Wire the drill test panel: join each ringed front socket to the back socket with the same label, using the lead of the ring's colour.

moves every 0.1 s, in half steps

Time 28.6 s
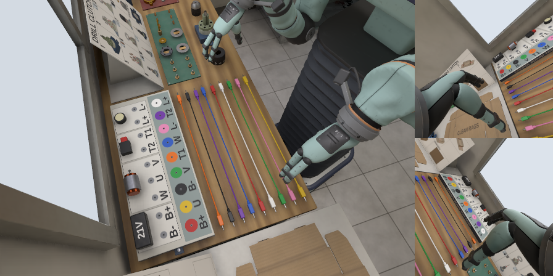C563 R508625381500600500417500444080t513490603i518589604m503590605e567638414 L544618298500600500583500556080t513510603i518411604m503410605e629593279

R501498503 L501496503
Lm500501500
Li498500500m500516499
Li497500500m500537488
Li496500500m501547468
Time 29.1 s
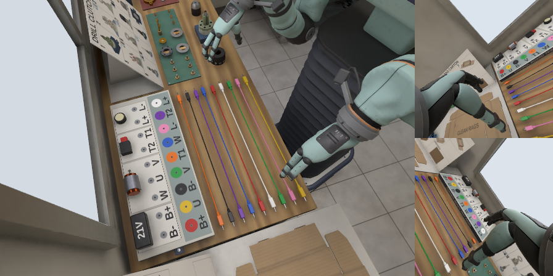C563 R508625381500600500417500444080t513490603i518589604m503590605e567638414 L544618298500600500583500556073t513510603i516411604m503438599e629593279

Li497500500m502535463
hold
Li499500500m501504488
Lm500502494
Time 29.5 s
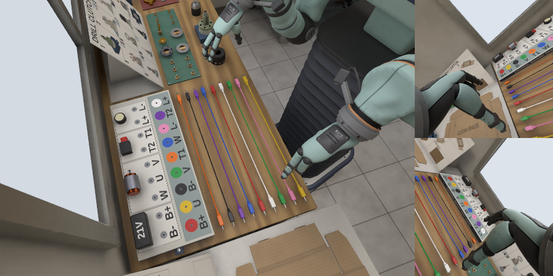C563 R508625381500600500417500444080t513490603i518589604m503590605e567638414 L544618298500600500583500556060t513510603i513411604m505463566e629593279

Lm500500496
Rm500499500 Lm500500497
Ri498500500m500484499
Ri496500500m500463488
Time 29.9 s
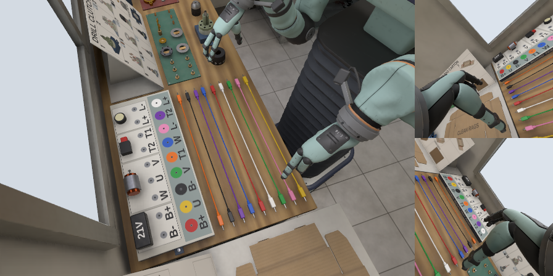C563 R508625381500600500417500444080t513490603i517589604m503580605e567638414 L544618298500600500583500556061t513511603i513411604m505463563e629593279

Ri496500500m501453468
Ri497500500m502464463
Rm501484473
Rm501496488
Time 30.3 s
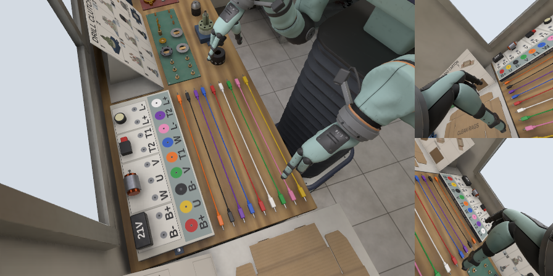C563 R508625381500600500417500444060t513490603i513589604m505537567e567638414 L544618298500600500583500556061t513511603i513411604m505463562e629593279

Rm500499494
Rm500500496 Li500501500
R500498504500498500500t500506501i500495501m500500497 L507502500500502500500t500494501i500506501
R497502510500496500500t500511501i500489501e487504518 L518508494500504500500t500489501i500511501
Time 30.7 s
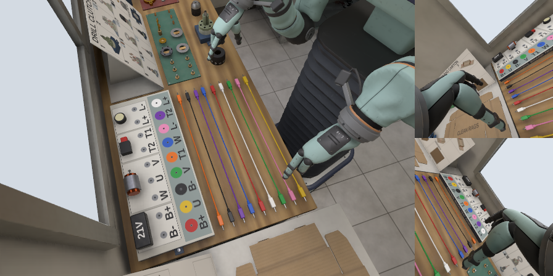C563 R508626381500600500418500443056t513493604i513585605m505537563e567638414 L545619297500600500583500555055t513507604i513415605m505463562e630593278

R490510517500492500500t500512501i500487501e476510539 L534516486500508500500t500488501i500514501
R482516526500486500500t500512500i500487500e468512558 L553528478500514500500t500487500i500514500
R476522532497482501500t500512500i500487500e463512573 L564538471500518500500t500488500i500513500
R473526537498480499500t500512500i500488500e461510584 L571542468500520500500t500488500i500512500
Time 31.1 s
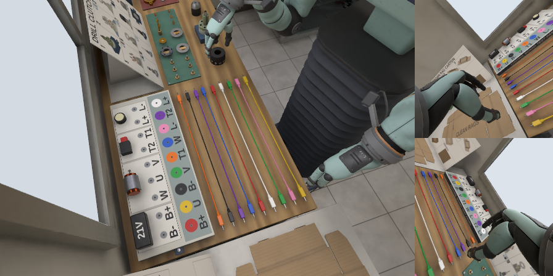C563 R503630387500600500425500434032t513508605i513568605m505537562e560641426 L557627291500600500589500545031t513492605i513433605m505463562e644596276

R473524537500480500500t500512500i500488500e463504585 L572542469500518500500t500488500i500512500
R475520534499482502500t500510500i500489500e469498582 L567540470500518500500t500490500i500507500
R479518527500486500500t500509500i500495500e477496565 L555532475500514500500t500491500i500505500
R486512520498490499500t500501500i500499500e485494545 L535520484500510500500t500497499i500506499
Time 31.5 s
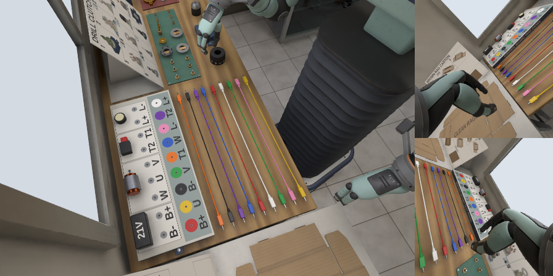C563 R498635393500600500433500425015t513520605i513558605m505536562e553641443 L570635285499600500594500534015t513480605i513442605m505464562e664597277

R493506512t501514496i502484495m500500499e493498524 L519510492t502478493i503525491m500500498
R497500505500498500500t500502500i500498500m501500500 Lt500497500i500501500m500499500
Rt501511497i501490497m500500499 Lt501483495i502514495m500500499
R502496501t503527488i504477488m500500498 Lt499508503i498488504m500500501
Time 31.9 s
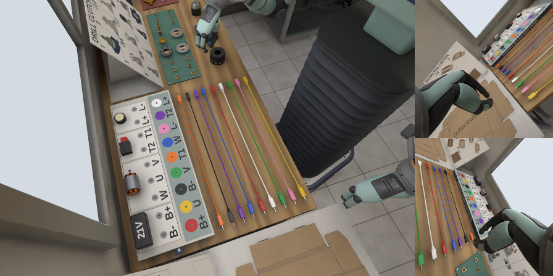C563 R497636394500600500435500424001t514528603i514548603m505537562e552641447 L572636284500600500594500533000t514467602i514456602m505463562e667596277

Rt500497501i499505501m500500501
Rt499489503
hold
R502496504 L502494504
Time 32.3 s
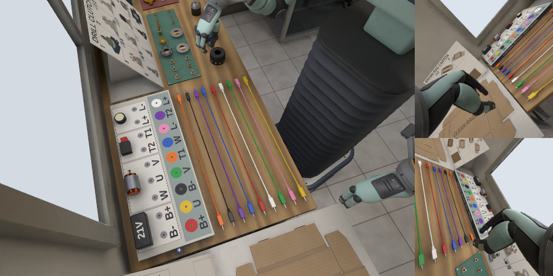C563 R497636394500600500435500424009t513524604i513555605m506537563e552641447 L572636284500600500594500533010t513477605i513445605m505463562e667596277

R502494504
hold
L501496503
R502498501
hold
R502496501 L502496501
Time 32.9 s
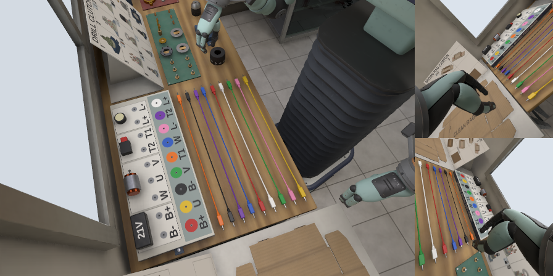C563 R498635394500600500435500424011t513523604i513555605m506537563e552641447 L572635284500600500594500533010t513477605i513445605m505463562e667596277

Re494504499 Le498500496
R501496503e488510497 L501496503e496504495
R501496503e484516495 L501496503e497508493
Re480516495 Le496508491
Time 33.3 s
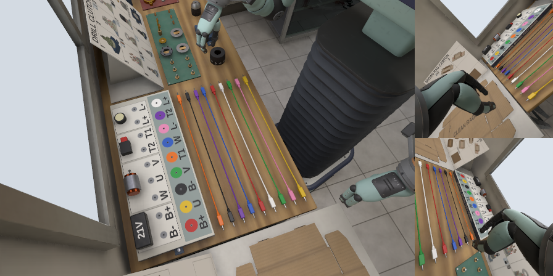C563 R498635394500600500435500424011t513522604i513555605m506537563e550643446 L572635284500600500594500533010t513477605i513445605m505463562e667597276

Re475518494 L502494501e496508491
Re470520496 Le495510490
Re464520502 Le495512490
R501494503e458518507 L501494503e493512489
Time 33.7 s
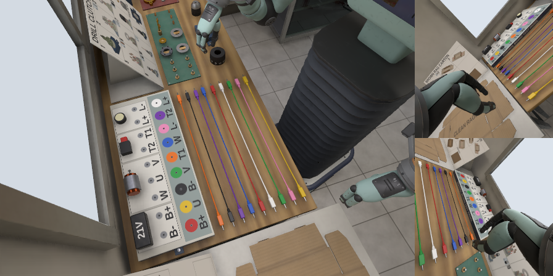C563 R498635394500600500435500424011t513522604i513555605m506537563e544647446 L572635284500600500594500533010t513477605i513445605m505463562e666599274

Re453514512 L501494503e493510489
Re451512519 Le493510489
Re448506525 Le495512490
Re449502527 Le495512490
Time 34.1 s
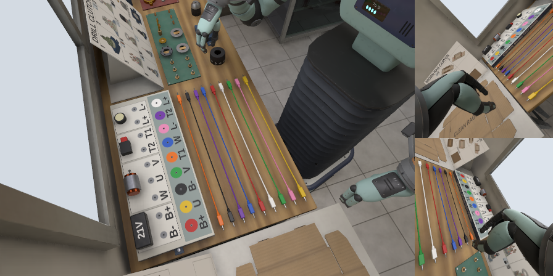C563 R498635394500600500435500424011t513522604i513555605m506537563e533649450 L572635284500600500594500533010t513477605i513445605m505463562e665602271

Re449498527 Le493510491
Re451496527 Le493512491
Re453496523 Le493512491
Re455494520 L502498501e493512491
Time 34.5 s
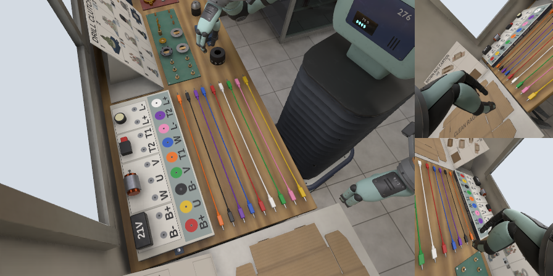C563 R498635394500600500435500424011t513522604i513555605m506537563e522648456 L572635284500600500594500533010t513477605i513445605m505463562e664604269

R502498501e458494519 Le492514493
Re466496514 Le492512493
R501498503e474498508 Le493510496
Re484498504 Le495508497
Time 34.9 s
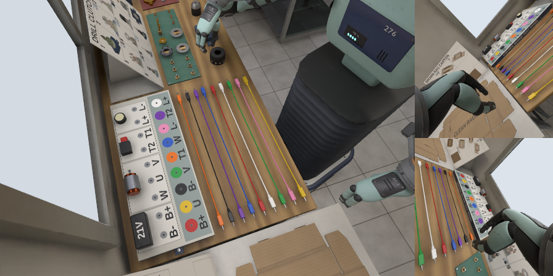C563 R497635394500600500435500424011t513522604i513555605m506537563e514647460 L572635284500600500594500533010t513477605i513445605m505463562e663606268

R503498502e489500503 L503500502e495508497
R503500502e494504499
R502500501
hold
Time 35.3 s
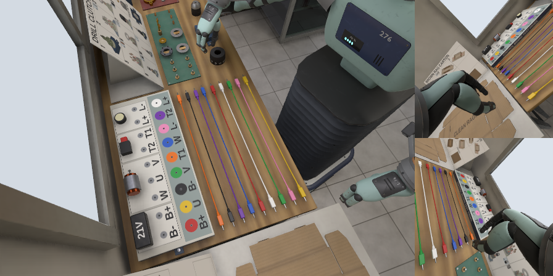C563 R498635394500600500435500424011t513522604i513555605m506537563e512646461 L572635285500600500594500533010t513477605i513445605m505463562e663606268

hold
hold
E500498
E503482
E507456
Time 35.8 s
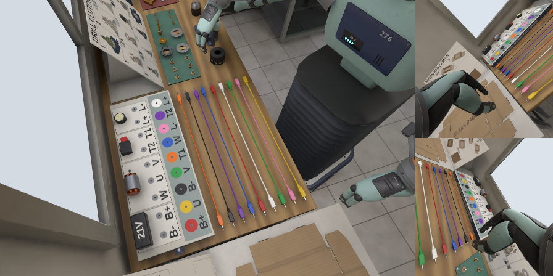C563 R498635394500600500435500424011t513522604i513555605m506537563e512646461 L572635284500600500594500533010t513477605i513445605m505463562e663606268

E511434
E511430
E508448
hold
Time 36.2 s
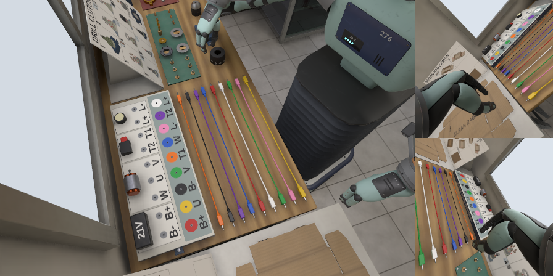C563 R498635394500600500435500424011t513522604i513555605m506537563e512646461 L572635284500600500594500533010t513477605i513445605m505463562e663606268

hold
hold
hold
hold
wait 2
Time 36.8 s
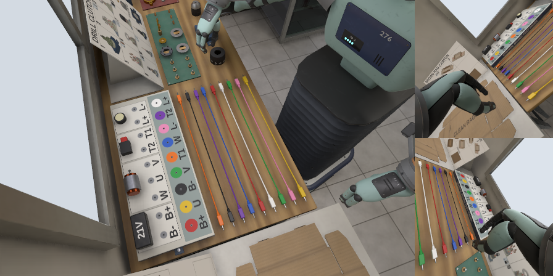C563 R498635394500600500435500424011t513522604i513555605m506537563e512646461 L572635284500600500594500533010t513477605i513445605m505463562e663606268

B504504493
B513511477
B523518460
L496504491 B531524448
